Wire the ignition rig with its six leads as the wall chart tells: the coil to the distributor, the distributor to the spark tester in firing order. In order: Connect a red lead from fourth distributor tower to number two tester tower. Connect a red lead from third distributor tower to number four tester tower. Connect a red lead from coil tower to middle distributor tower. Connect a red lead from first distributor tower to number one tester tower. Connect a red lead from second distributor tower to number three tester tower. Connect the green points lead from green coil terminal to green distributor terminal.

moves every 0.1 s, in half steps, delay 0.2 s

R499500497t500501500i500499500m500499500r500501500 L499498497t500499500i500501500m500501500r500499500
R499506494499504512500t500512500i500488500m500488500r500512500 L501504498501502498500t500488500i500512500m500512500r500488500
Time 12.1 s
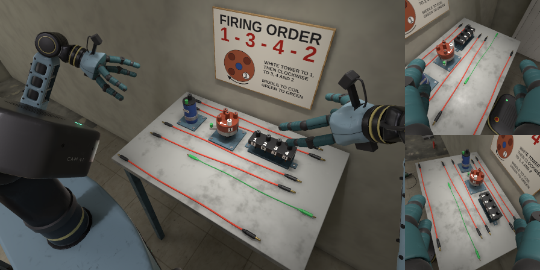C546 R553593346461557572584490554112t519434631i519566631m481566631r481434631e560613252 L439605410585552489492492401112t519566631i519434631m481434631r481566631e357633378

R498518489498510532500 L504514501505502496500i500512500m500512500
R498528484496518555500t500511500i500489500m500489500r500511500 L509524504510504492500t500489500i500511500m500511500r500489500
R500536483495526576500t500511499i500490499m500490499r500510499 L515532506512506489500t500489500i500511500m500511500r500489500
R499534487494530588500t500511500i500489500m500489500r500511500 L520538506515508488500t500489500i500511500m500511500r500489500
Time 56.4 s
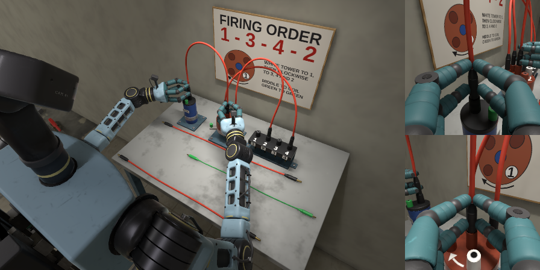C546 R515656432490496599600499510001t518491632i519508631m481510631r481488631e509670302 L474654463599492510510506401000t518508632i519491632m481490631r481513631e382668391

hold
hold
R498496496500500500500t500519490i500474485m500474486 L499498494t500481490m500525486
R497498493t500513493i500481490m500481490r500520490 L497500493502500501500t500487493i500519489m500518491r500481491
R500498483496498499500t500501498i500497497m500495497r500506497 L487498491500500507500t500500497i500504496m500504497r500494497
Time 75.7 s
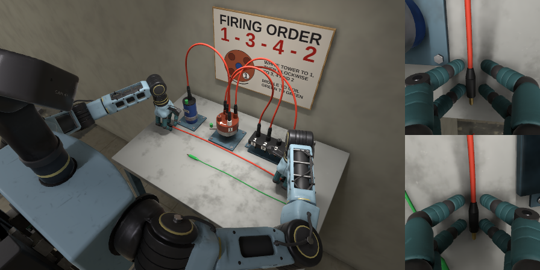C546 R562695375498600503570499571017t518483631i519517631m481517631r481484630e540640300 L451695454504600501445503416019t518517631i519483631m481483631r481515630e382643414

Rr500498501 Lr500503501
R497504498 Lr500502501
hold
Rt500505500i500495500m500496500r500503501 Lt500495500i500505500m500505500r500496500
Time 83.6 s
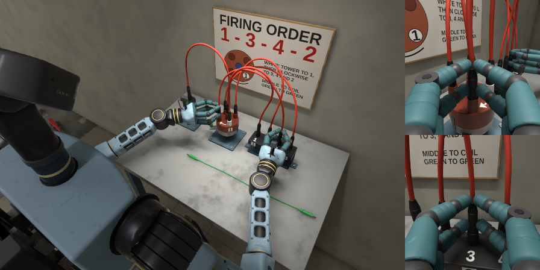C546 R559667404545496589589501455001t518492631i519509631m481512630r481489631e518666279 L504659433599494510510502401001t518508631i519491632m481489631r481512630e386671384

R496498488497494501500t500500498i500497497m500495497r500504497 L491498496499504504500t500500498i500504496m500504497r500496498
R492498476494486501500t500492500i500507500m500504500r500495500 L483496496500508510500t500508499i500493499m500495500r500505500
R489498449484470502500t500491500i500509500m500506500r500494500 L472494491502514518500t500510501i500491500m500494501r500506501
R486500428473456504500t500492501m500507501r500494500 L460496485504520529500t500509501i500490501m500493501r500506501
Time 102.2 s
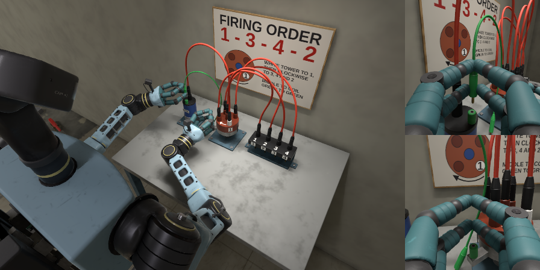C546 R497666435563482576577502436000t518492630i519505629m481506629r481493629e496665325 L471650456597479510510498400000t519506630i519497631m481491631r481512631e379671386

hold
Rt500509496i500487493m500487493r500513493 Lt500481489i500530478m500530481r500469481
Rt500517490i500476484m500476484r500525484 Lt500487493i500521486m500522488r500477488
R499500494t500518489i500475482m500474482r500526482 Lt500494497i500512493m500513494r500486494
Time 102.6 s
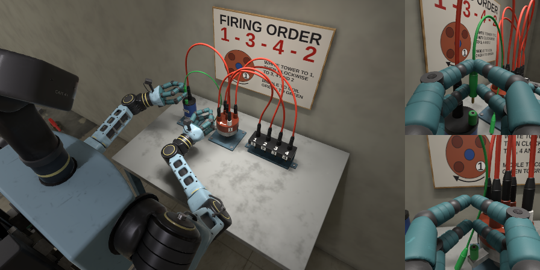C546 R497666435563482576577502436000t518491630i519505629m481507629r481493629e496665325 L471650457597479510510498400000t519506630i519497631m481491631r481512631e379671386

R498498492t500510494i500484490m500483490r500517490 Lt500500499i500502498m500504498r500495498
Rt500503498i500493496m500493496r500507496
Rt500497501i500503501m500502501r500498501 Lt500499499i500502498m500505498
Rt500497501m500502501r500498501 Lt500499499
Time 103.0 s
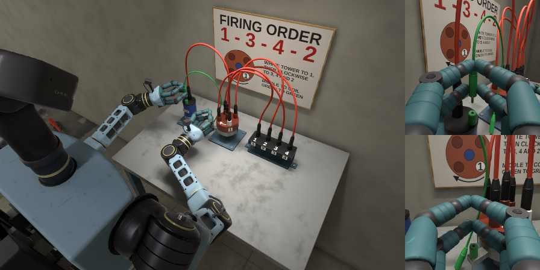C546 R497666434563482576577502436000t518493628i519503628m481505628r481495628e496665325 L471650457597479510510498400000t519508630i519496631m481489631r481512631e379671386

Rt500498501m500502501
Rt500502499i500497498m500497498r500504498
Rt500512494i500483490m500483490r500517490
Rt500520489i500472481m500472480r500528480
Rt500516492i500477485m500476484r500523484
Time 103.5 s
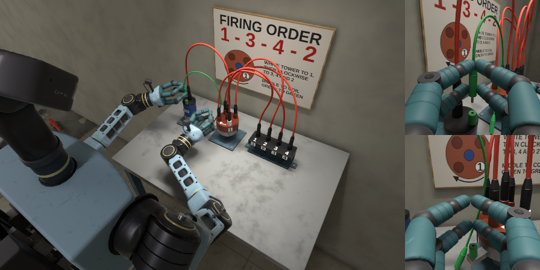C546 R497666434563482576577502436000t518491629i519505628m481507629r481493629e496665324 L471650457597479510510498400000t519509630i519496630m481489631r481512631e379671386

Rt500509496i500486492m500485492r500514492 Li500503499
Rt500503500i500495498m500495498r500505498
Rt500497502i500504502m500503502r500496502
Rt500497501m500503501 Lt500498500
hold
Rt500505498i500493497m500493497r500507497
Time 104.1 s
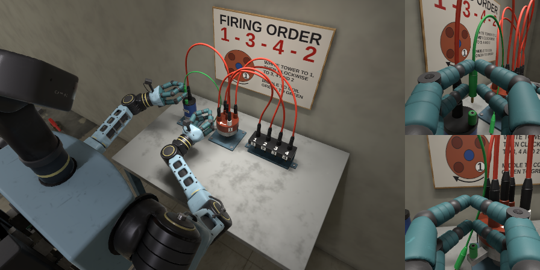C546 R497666434563482576577502436000t518490630i519506629m481508629r481492629e496665325 L471650457597479510510498400000t519509630i519496630m481489631r481512631e379671386

Rt500515493i500480488m500480488r500521488
Rt500521488i500471479m500471479r500529479
Rt500516491i500477484m500477484r500524484
Rt500509495i500485491m500486491r500514491
Rt500502499i500495497m500495497r500505497
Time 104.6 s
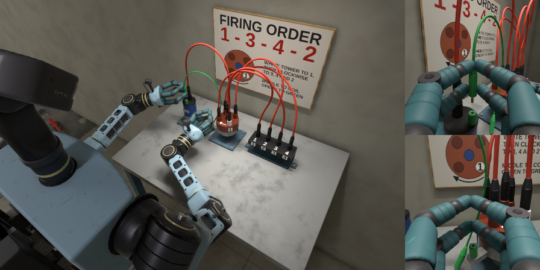C546 R497666434563482576577502436000t518492629i519504628m481506628r481494628e496665325 L471650457597479510510498400000t519509630i519495630m481489631r481512631e379671386

Rt500497501i500503501m500503501r500497501
Rt500497501r500497501 Li500504499
Rt500498501m500503501
Rt500505498i500494497m500495497r500506497
Rt500514493i500480489m500481489r500519489
Rt500521488i500472480m500471480r500529480
Rt500516491i500477484m500477485r500523485
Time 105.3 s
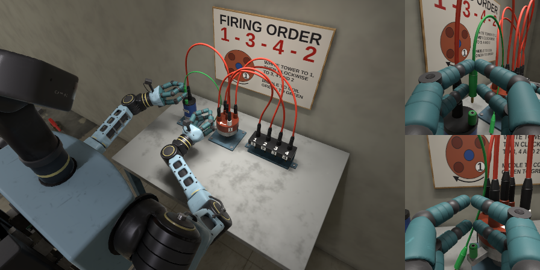C546 R497666434563482576577502436000t518492629i519504628m481507627r481493628e496665325 L471650457597479510510498400000t519509630i519496631m481489631r481512631e379671386

Rt500509496i500486492m500486493r500514493
Rt500502499i500496498m500495498r500505498
Rt500497502i500504502m500503502r500497502
Rt500497501
Rt500498501i500503501m500503501r500498501
Rt500505498i500494497m500495497r500506497
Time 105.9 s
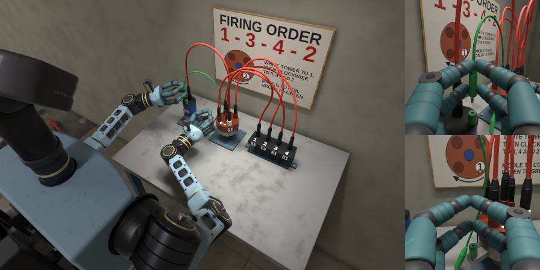C546 R497666434563482576577502436000t518490630i519506629m481508629r481492629e496665325 L471650457597479510510498400000t519509630i519496631m481489631r481512631e379671386

Rt500514493i500480488m500481488r500519488
Rt500521488i500471479m500472480r500528479
Rt500516491i500477484m500477485r500522485
Rt500509496i500486492m500486493r500513493
Rt500503499i500495498m500496498r500504498
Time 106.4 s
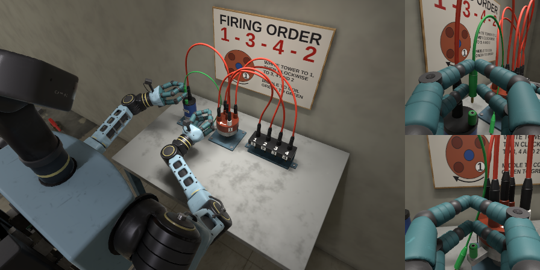C546 R497666434563482576577502436000t518492629i519503628m481506627r481494627e496665325 L471650457597479510510498400000t519509630i519496631m481489631r481512631e379671386

Rt500497502i500503502m500504502r500496502
Ri500503501r500496502
Ri500503501
Rt500505498i500494497m500493498r500506498
Rt500514492i500480488m500480488r500520488
Rt500521487i500471479m500470479r500530479
Rt500516491i500477484m500477485r500524484
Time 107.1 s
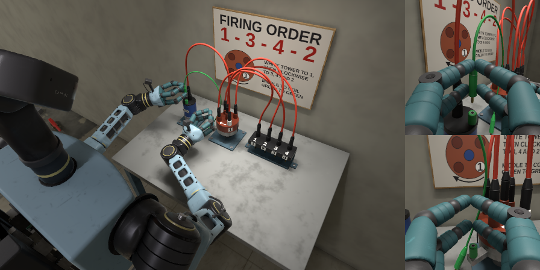C546 R497666434563482576577502436000t518492629i519505628m481506628r481493628e496665325 L471650457597479510510498400000t519509630i519496631m481489631r481512631e379671386

Rt500509496i500486492m500486493r500515492
Rt500502499i500495497m500495498r500506497
Rt500496502i500504502m500503502r500497502
hold
Ri500503501m500502501r500498501
Rt500505498i500494497m500494497r500506497
Rt500514492i500480488m500481488r500520488
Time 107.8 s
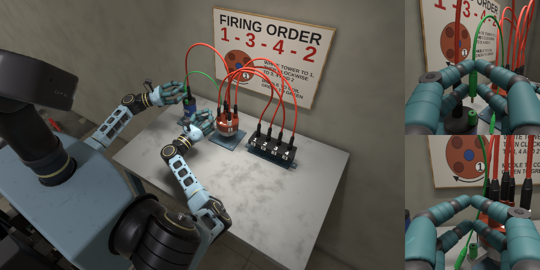C546 R497666434563482576577502436000t518490630i519506629m481507629r481492629e496665325 L471650457597479510510498400000t519509630i519496631m481489631r481512631e379671386

Rt500521487i500471479m500472479r500529479
Rt500517491i500476484m500477484r500524484
Rt500509495i500485491m500486491r500515491
Rt500503499i500494497m500495497r500505497
Rt500497502i500503502m500504502r500496502
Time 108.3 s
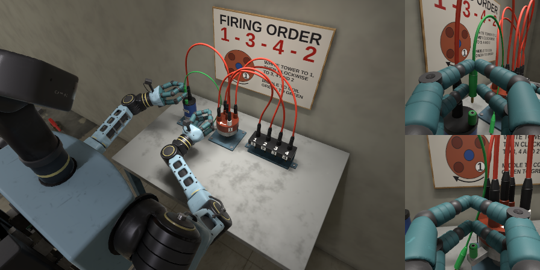C546 R497666434563482576577502436000t518492629i519504627m481506627r481494628e496665325 L471650457597479510510498400000t519509630i519496631m481489631r481512631e379671386

Rt500497502i500504502m500504502
Rr500497501
Rt500504499i500495498m500495498r500505498
Rt500514493i500481489m500481489r500520489
Rt500521487i500471479m500470479r500530479
Rt500517490i500476483m500475484r500525484
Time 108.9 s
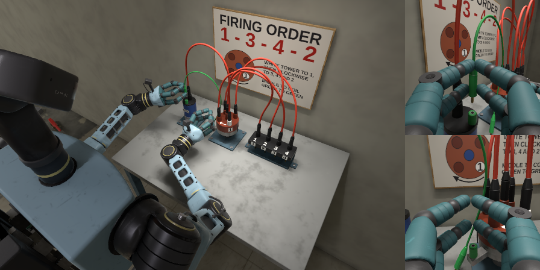C546 R497666434563482576577502436000t518492630i519505628m481507628r481493628e496665325 L471650457597479510510498400000t519509630i519496631m481489631r481512631e379671386

Rt500510495i500485491m500484491r500516491
Rt500503499i500494497m500494497r500506497
Rt500497502i500503502m500503502r500497502
Rt500497501r500497501
Ri500503501m500502501
Rt500503498i500496497m500495497r500505497
Rt500513493i500482489m500482489r500519489
Rt500521488i500471480m500472480r500528480
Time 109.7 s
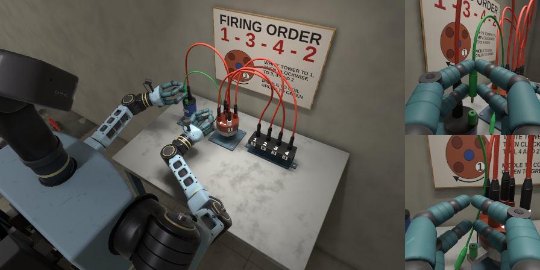C546 R497666434563482576577502436000t518490630i519506629m481508629r481492629e496665325 L471650457597479510510498400000t519509630i519496631m481489631r481512631e379671386

Rt500516491i500476484m500476484r500524484
Rt500510495i500486491m500485491r500515491
Rt500503499i500495497m500495497r500505497
Rt500497502i500504502m500504502r500496502
Rt500496502
hold
Rt500506497i500491496m500491496r500509496
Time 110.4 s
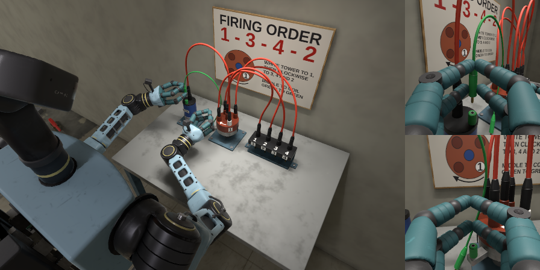C546 R497666434563482576577502436000t518492629i519504628m481506628r481493628e496665325 L471650457597479510510498400000t519509630i519496631m481489631r481512631e379671386

Rt500516491i500478486m500477486r500522486
Rt500521488i500472480m500471480r500529480
Rt500515492i500480486m500479486r500521486
Rt500508496i500489493m500488493r500512493
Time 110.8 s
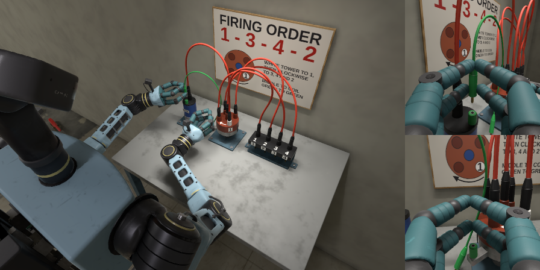C546 R497666434563482576577502436000t518492629i519503627m481505628r481494628e496665325 L471650457597479510510498400000t519509630i519496631m481489631r481512631e379671386

Rt500501500i500498499m500497499r500503499
Rt500497502i500504502m500504502r500497502 Li500504498
Rt500497502i500504502r500497502
Rt500498501i500503501
Rt500506497i500491495m500490495r500509495
Rt500516491i500478486m500477486r500523486
Rt500520488i500472480m500471479r500529479
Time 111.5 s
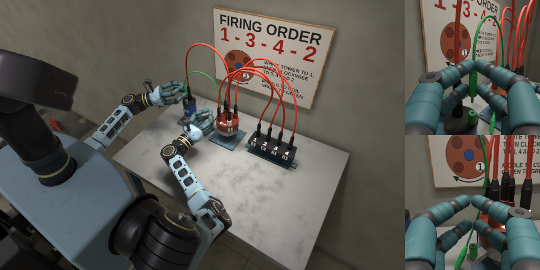C546 R497666434563482576577502436001t518490630i519507629m481508629r481492629e496665325 L471650457597479510510498400000t519509630i519496631m481489631r481512631e379671386

Rt500514492i500480487m500479486r500522486
Rt500507497i500489494m500488493r500512493
Rt500501500i500498500m500497499r500503499 Li500503498
Rt500496502i500504503m500503502r500497502
Ri500504501m500503501r500497501
Ri500503501
Rt500507497i500491495m500491495r500509495
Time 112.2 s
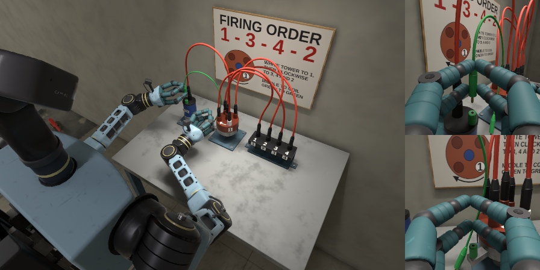C546 R497666434563482576577502436000t518490630i519505628m481507629r481493629e496665325 L471650457597479510510498400000t519509630i519496630m481489631r481512631e379671386

Rt500517492i500478487m500477487r500523487
Rt500521488i500471480m500471480r500529480
Rt500515492i500478486m500478486r500522486
Rt500509496i500487493m500487493r500513493
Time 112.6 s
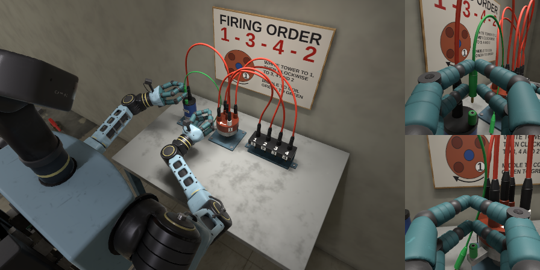C546 R497666434563482576577502436000t518493629i519502627m481505627r481495627e496665325 L471650457597479510510498400000t519509630i519496630m481489631r481512631e379671386

Rt500502499i500497498m500496498r500504498
Rt500497502i500504502m500503502r500497502
Rt500497501m500503501r500497501
hold
Rt500506497i500492496m500492496r500508496
Rt500516492i500479487m500479487r500522487 Li500504499
Rt500521488i500472480m500471480r500529480 Lt500497499
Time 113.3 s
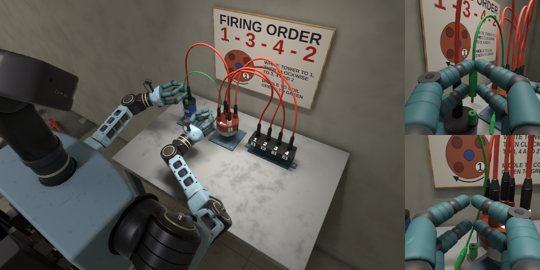C546 R497666434563482576577502436000t518490630i519505628m481507628r481493628e496665325 L471650457597479510510498400000t519509630i519496630m481489631r481512631e379671386

Rt500515491i500478485m500477485r500522485
Rt500508496i500487493m500486493r500513493
Rt500501499i500497498m500496498r500504498 Li500504498
Rt500497502i500504502m500503502r500497502 Lt500498499
Rt500497501m500503501r500497501
Rt500498501i500503501
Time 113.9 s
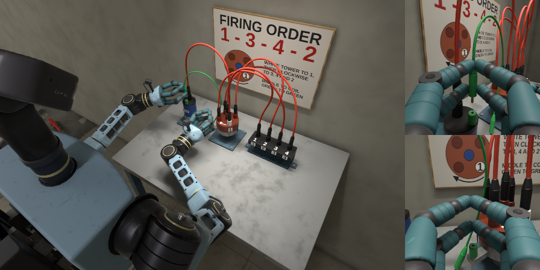C546 R497666434563482576577502436000t518492629i519504628m481506628r481494628e496665325 L471650457597479510510498400000t519509630i519496631m481489631r481512631e379671386

Rt500506498i500492496m500492496r500508496
Rt500515492i500479487m500478487r500521487
Rt500521488i500472480m500471480r500529480
Rt500515491i500479485m500478485r500523485 Li500503498
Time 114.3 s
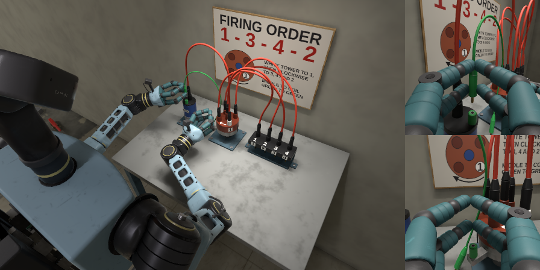C546 R497666434563482576577502436000t518492629i519504628m481506628r481494628e496665325 L471650457597479510510498400000t519509630i519496631m481489631r481512631e379671386

Rt500508496i500487492m500487492r500514492
Rt500501499i500497498m500496498r500504498
Rt500496502i500504502m500503502r500497502
Ri500504502r500497502
Rm500502501
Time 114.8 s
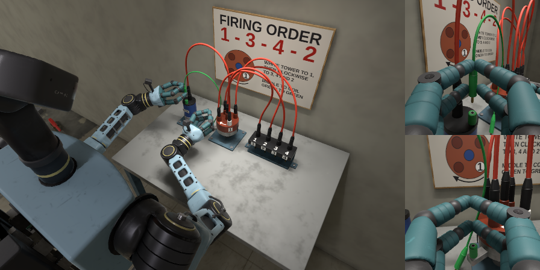C546 R497666434563482576577502436000t518492629i519504627m481506628r481494628e496665325 L471650457597479510510498400000t519509630i519495630m481489631r481512631e379671386

Rt500502500i500498500m500497499r500503499
Rt500512494i500484491m500483491r500517491
Rt500521488i500472481m500472481r500528481
Rt500520488i500473480m500472480r500528480
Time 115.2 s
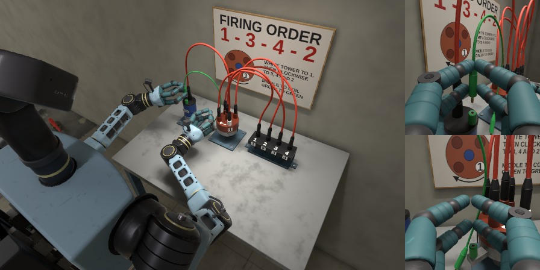C546 R497666434563482576577502436000t518492629i519504628m481506628r481494628e496665325 L471650457597479510510498400000t519509630i519495630m481489631r481512631e379671386

Rt500512494i500482489m500481488r500520488
Rt500506497i500491495m500490494r500510494
Rt500499501i500500501m500499500r500501500
Rt500497502i500504502m500503501r500497501
Rt500497501
Rt500499500
Rt500509495i500487493m500486493r500514493
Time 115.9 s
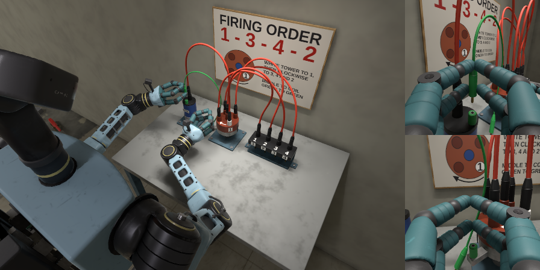C546 R497666434563482576577502436000t518490630i519505629m481507629r481492629e496665325 L471650457597479510510498400000t519509630i519495630m481489631r481512631e379671386

Rt500519490i500475483m500474483r500526483
Rt500520489i500472480m500472480r500528480
Rt500512494i500482488m500481488r500519488
Rt500505498i500491495m500490495r500510495
Rt500499501i500501500m500499500r500501500
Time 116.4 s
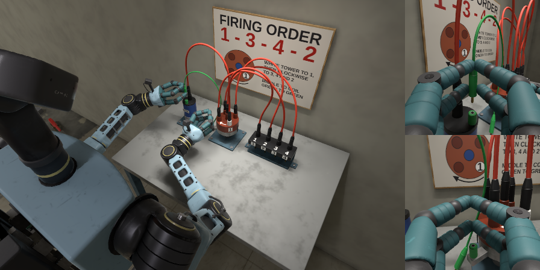C546 R497666434563482576577502436000t518492629i519504627m481505628r481494628e496665325 L471650457597479510510498400000t519509630i519495630m481489631r481512631e379671386

Rt500497501i500504501m500503501r500497501
Rt500497501i500503501
hold
Rt500509496i500487493m500486493r500514493
Rt500518490i500475484m500474484r500526484
Rt500520488i500472481m500472480r500528480
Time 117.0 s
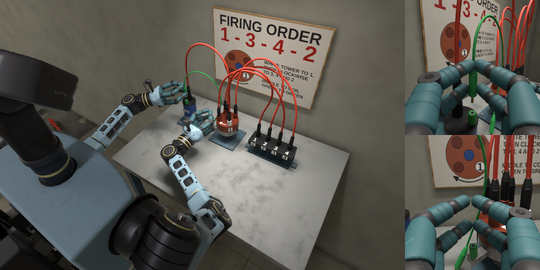C546 R497666434563482576577502436000t518491629i519505628m481506628r481493628e496665325 L471650457597479510510498400000t519509630i519495630m481489631r481512631e379671386

Rt500512494i500482489m500481488r500519488
Rt501506498i500491496m500490495r500510495
Rt501499501i500501501m500499500r500501500
Rt500497501i500504502m500503501r500497501
Rr500497501
Rt500500499i500500499m500499499r500501499
Rt500511495i500485491m500484491r500516491
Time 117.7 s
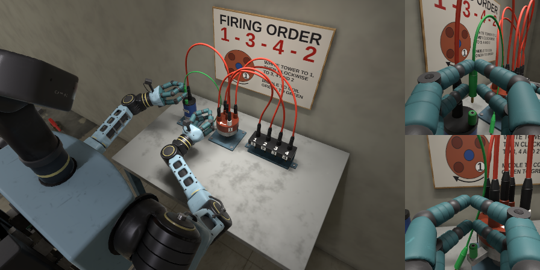C546 R497666434563482576577502436000t518490629i519506629m481508629r481492629e496665325 L471650457597479510510498400000t519509630i519495630m481489631r481512631e379671386

Rt500519490i500473482m500473482r500528482
Rt500518490i500475483m500474482r500526482
Rt500511495i500484491m500483490r500517490
Rt500504498i500493497m500492496r500508496
Rt500498501i500503501m500502501r500498501
Rt500497502i500504502m500503502r500497502
Rr500497501
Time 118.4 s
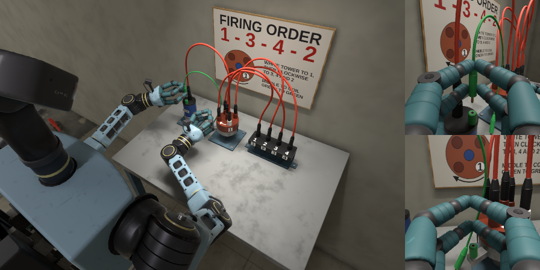C546 R497666434563482576577502436000t518491629i519504627m481506628r481494628e496665325 L471650457597479510510498400000t519509630i519495630m481489631r481512631e379671386

Rt500501500i500499500m500498499r500501499
Rt500511494i500485491m500484491r500516491
Rt500520489i500473482m500472481r500528482
Rt500518489i500475482r500526482 Lt500499499
Rt500511494i500484490m500483489r500517490
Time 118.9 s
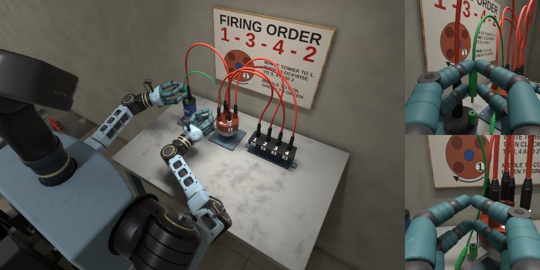C546 R497666434563482576577502436000t518492628i519503627m481505628r481494628e496665325 L471650457597479510510498400000t519509630i519495630m481489631r481512631e379671386

Rt500504498i500493496m500492495r500508496
Rt500497502i500503502m500502501r500498501
Rt500497502i500504502m500503502r500496502 Lt500498500i500503499
Rt500497501m500502501
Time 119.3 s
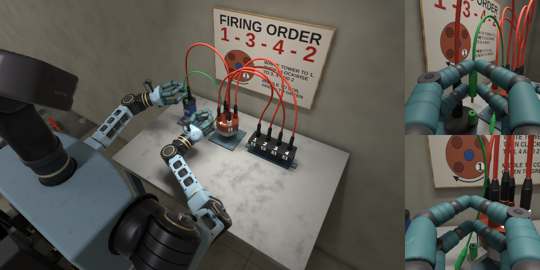C546 R497666434563482576577502436000t518491629i519504627m481506628r481494628e496665325 L471650457597479510510498400000t519509630i519496630m481489631r481512631e379671386

Rt500501499i500498499m500497499r500502499e513490509
Rt500512494i500484490m500483490r500517490e522482515
R499498494t500515492i500479487m500478487r500522487e522482515 L499498497
R491498484t500506497i500491495m500490494r500510494e509496501 L498494499
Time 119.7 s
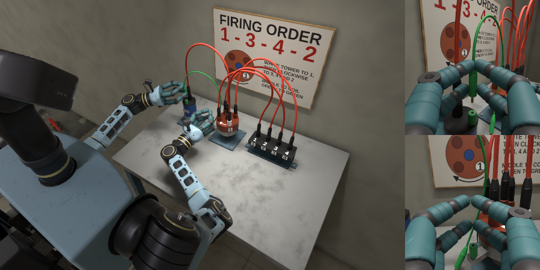C546 R497666434563482576577502436000t518490629i519505628m481507629r481493629e497665325 L471650457597479510510498400000t519509630i519495630m481489631r481512631e379671386

R479500471499502502500t500492501i500509502m500508501r500492501 L496486499
R460500459495504504500t500483503i500521504m500519503r500481503 L487472501
R447500450494508506500t500484503i500521504m500519504r500481504 L481458504
R439500451491512506500t500490502i500514503m500513503r500487503 L472444503
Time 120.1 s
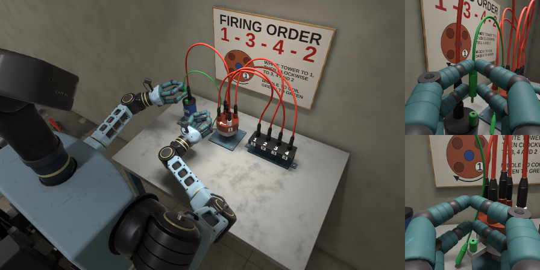C546 R494666430564484575577502436008t518485629i519510628m481511628r481489628e499665324 L470648457597479510510498400000t519509630i519495630m481489631r481512631e378670386

R438502456490514508500t500498501m500505501r500495501 L467432499
R443502466489514509500t500501500i500501500m500501500r500499500e452506506 L461428490t500498499i500504498
R452502475489514509500t500502500i500499500m500499500r500501500e456500511 L457428478e451486508
R464500483490512508500r500502500e464494517 L456436465
